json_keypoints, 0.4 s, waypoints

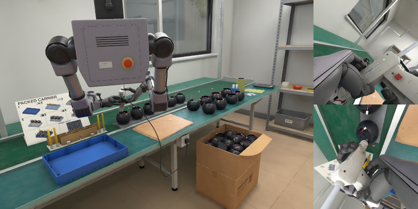R 486 -34 255, -5 98 21, 0 21 -98, 48, tips 15 16 125, 23 79 125, 5 78 126, -13 70 122, -33 71 110. L 550 -34 195, -24 -96 -12, -96 25 -8, 39, tips 16 -17 125, 23 -71 125, 5 -71 125, -13 -67 121, -32 -66 109. Base. Camera -949 7 605, 94 -19 -29, -21 -98 -4
{"right": {"points": [491.2, -151.5, 229.4, 485.6, -41.4, 287.9, 485.6, -27.1, 221.3], "thumb": [15.4, 15.5, 124.6], "index": [23.4, 78.8, 125.4], "middle": [5.0, 78.5, 125.6], "ring": [-12.8, 69.8, 121.6], "little": [-33.0, 70.7, 109.6]}, "left": {"points": [578.9, 82.0, 209.0, 521.5, -26.1, 192.9, 578.0, -40.9, 197.4], "thumb": [15.6, -17.3, 124.5], "index": [22.6, -70.9, 125.4], "middle": [5.0, -70.8, 125.3], "ring": [-12.5, -66.7, 121.4], "little": [-32.0, -65.7, 108.9]}, "base": [0.0, 0.0, 0.000]}

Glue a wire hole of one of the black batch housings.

{"right": {"points": [492.0, -150.9, 224.9, 486.3, -40.4, 281.2, 486.7, -27.0, 219.0], "thumb": [15.1, 14.5, 124.7], "index": [23.4, 79.6, 125.4], "middle": [5.0, 79.4, 125.7], "ring": [-12.8, 71.3, 121.6], "little": [-33.0, 71.7, 109.6]}, "left": {"points": [579.5, 82.4, 209.2, 529.2, -27.7, 194.1, 571.2, -38.7, 197.1], "thumb": [23.0, -60.5, 108.5], "index": [20.6, -46.1, 116.5], "middle": [5.0, -57.1, 121.2], "ring": [-12.7, -62.3, 120.0], "little": [-31.8, -65.0, 108.6]}, "base": [-0.1, 0.0, 0.000]}
